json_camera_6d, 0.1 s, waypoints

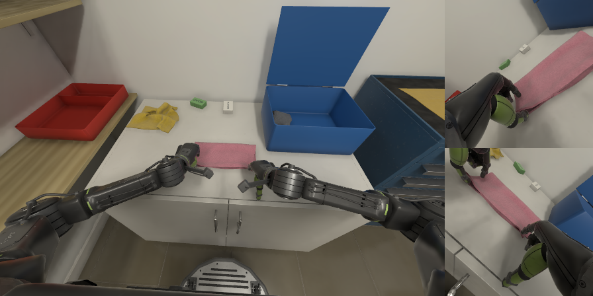R 116 124 616, -5 62 79, -16 -78 60, 72, tips 15 -12 123, 15 105 124, 6 44 75, -10 40 67, -21 39 60. L -105 48 683, 5 38 93, -15 92 -37, 19, tips 15 -23 124, 15 -71 126, 6 -44 74, -10 -40 66, -21 -40 59. Base. Head 3 49. Camera 582, 0 -66 -75
{"right": {"position": [0.116, 0.124, 0.616], "rotation": [-0.986, 0.098, -0.138, -0.162, -0.781, 0.603], "gripper": 0.072, "thumb": [0.015, -0.012, 0.123], "index": [0.015, 0.105, 0.124], "middle": [0.006, 0.044, 0.075], "ring": [-0.010, 0.040, 0.067], "little": [-0.021, 0.039, 0.060]}, "left": {"position": [-0.105, 0.048, 0.683], "rotation": [0.988, 0.117, -0.098, -0.145, 0.919, -0.367], "gripper": 0.019, "thumb": [0.015, -0.023, 0.124], "index": [0.015, -0.071, 0.126], "middle": [0.006, -0.044, 0.074], "ring": [-0.010, -0.040, 0.066], "little": [-0.021, -0.040, 0.059]}, "base": [0.000, 0.000, 0.000], "head": [0.049, 0.850]}

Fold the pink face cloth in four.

{"right": {"position": [0.117, 0.124, 0.612], "rotation": [-0.986, 0.097, -0.137, -0.161, -0.780, 0.604], "gripper": 0.072, "thumb": [0.015, -0.012, 0.123], "index": [0.016, 0.106, 0.123], "middle": [0.006, 0.044, 0.074], "ring": [-0.009, 0.040, 0.067], "little": [-0.021, 0.039, 0.061]}, "left": {"position": [-0.106, 0.047, 0.682], "rotation": [0.988, 0.117, -0.098, -0.145, 0.917, -0.371], "gripper": 0.023, "thumb": [0.015, -0.021, 0.124], "index": [0.015, -0.073, 0.126], "middle": [0.006, -0.043, 0.074], "ring": [-0.010, -0.040, 0.066], "little": [-0.021, -0.039, 0.059]}, "base": [0.000, 0.000, 0.000], "head": [0.032, 0.844]}
